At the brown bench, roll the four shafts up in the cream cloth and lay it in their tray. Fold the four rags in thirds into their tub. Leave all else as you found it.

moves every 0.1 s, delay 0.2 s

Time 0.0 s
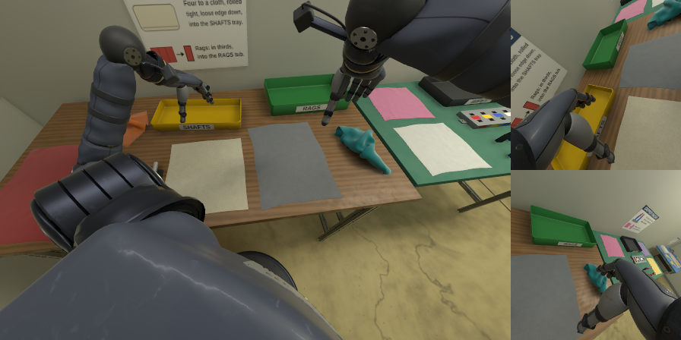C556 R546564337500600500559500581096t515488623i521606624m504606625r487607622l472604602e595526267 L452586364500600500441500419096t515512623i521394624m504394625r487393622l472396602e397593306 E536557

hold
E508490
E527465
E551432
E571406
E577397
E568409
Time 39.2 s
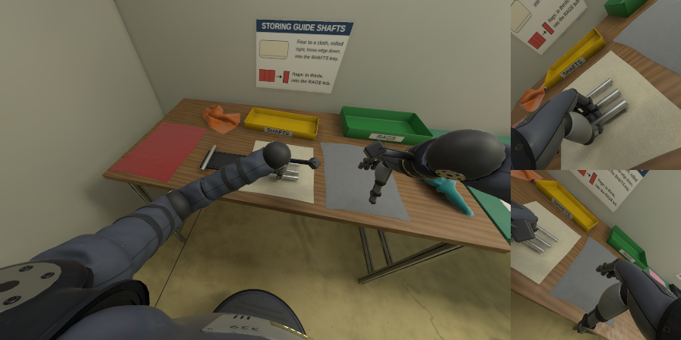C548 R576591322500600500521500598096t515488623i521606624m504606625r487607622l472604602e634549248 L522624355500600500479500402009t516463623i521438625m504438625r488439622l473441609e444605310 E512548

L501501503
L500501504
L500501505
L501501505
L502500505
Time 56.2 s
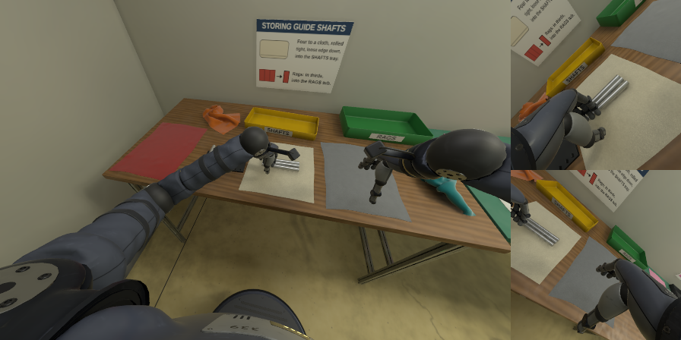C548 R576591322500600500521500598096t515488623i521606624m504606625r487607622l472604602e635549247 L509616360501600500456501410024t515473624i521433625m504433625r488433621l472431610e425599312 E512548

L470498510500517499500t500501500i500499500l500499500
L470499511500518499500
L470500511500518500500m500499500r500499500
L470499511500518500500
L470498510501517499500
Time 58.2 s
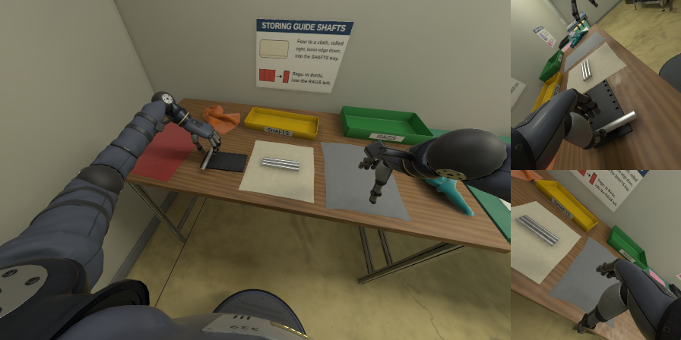C548 R576591322500600500521500598096t515488623i521606624m504606625r487607622l472604602e634549248 L451616380506600499401506511029t515475624i521431625m504431625r488431621l472428609e405582313 E512548

L498508500
L500508500
L500507500
L501507500
L500507500
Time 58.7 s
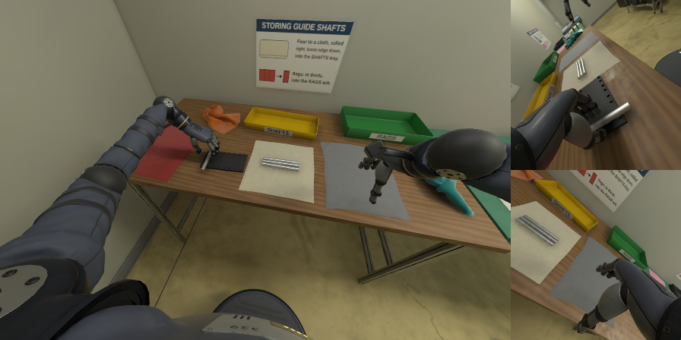C548 R576590322500600500521500598096t515488623i521606624m504606625r487607622l472604602e634549248 L449621380505600499401505515029t515475624i521431625m504431625r488431621l472428609e406583313 E512548

hold
hold
L500500500t500497500i500503500m500503500r500503500l500503500
Li500501500m501501500
Lt501490498i499504499m501502499
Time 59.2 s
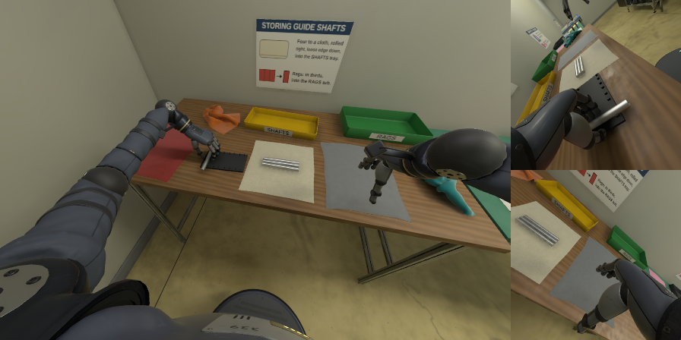C548 R576590322500600500521500598096t515488623i521606624m504606625r487607622l472604602e634549248 L449623380505600499401505515029t515475624i521431625m504431625r488431621l472429609e406584313 E512548

Lt502483495i499507498m500504498
Lm500504499r500504500l500504500
Lt501491497i500505499
Lt500494499i500505499m500503500l501504500
Lt500493498i500506499
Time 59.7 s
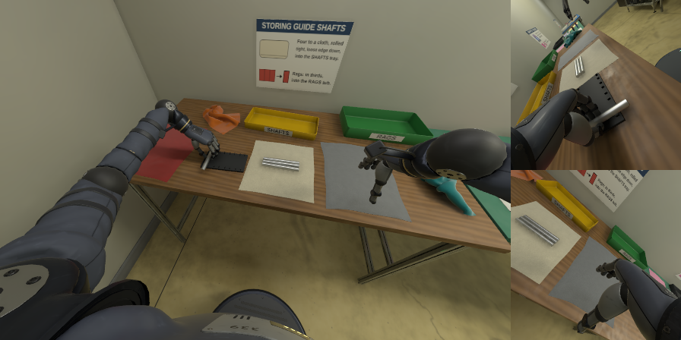C548 R576591322500600500521500598096t515488623i521606624m504606625r487607622l472604602e634549248 L449623380505600499401505515012t516463621i520436624m504435624r488435622l472433610e406584313 E512548

Lt500491497i500507498m500504499r500502499l500502500
Lt501489496i500508498m500505499l500502500
Lt501488496
hold
Ll500501500
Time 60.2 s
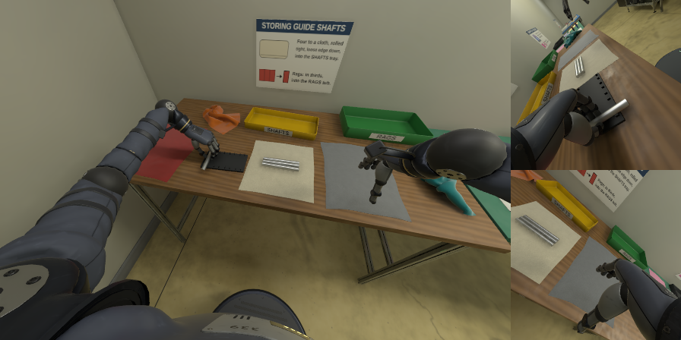C548 R576591322500600500521500598096t515488623i521606624m504606625r487607622l472604602e634549248 L449623380505600499401505515011t516463622i521437624m504437625r488437621l472437610e406584313 E512548

Li500508498m500505498r500501500
Lt501488496
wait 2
L500495500
L500490500
L500487500t501487495i499509497m501506498l500501500
L500487499
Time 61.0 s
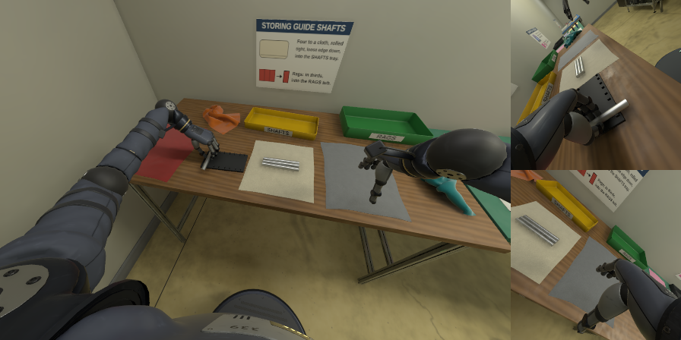C548 R576591322500600500521500598096t515488623i521606624m504606625r487607622l472604602e634549248 L449622380505600499401505515011t516463622i521437625m504437625r487437621l472438610e406584313 E512548

L500487499
L500488500r500502500
L500492500
hold
hold
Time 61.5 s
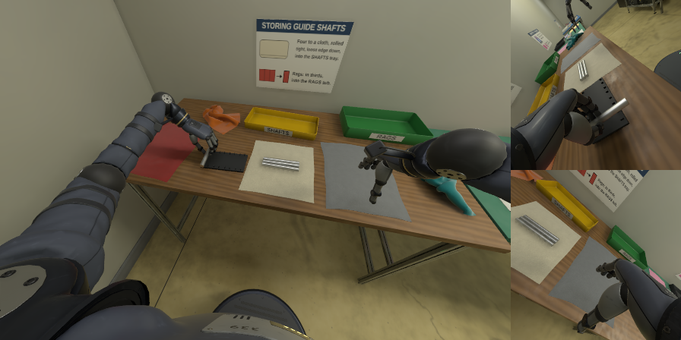C548 R576590322500600500521500598096t515488623i521606624m504606625r487607622l472604602e634549248 L449616380505600499401505515011t516463622i520437625m504437625r488438621l472439609e406582313 E512548

hold
L513500496500493500500
L525499492500486500500e489508489
L529499489500483500500
L529499489500483500500
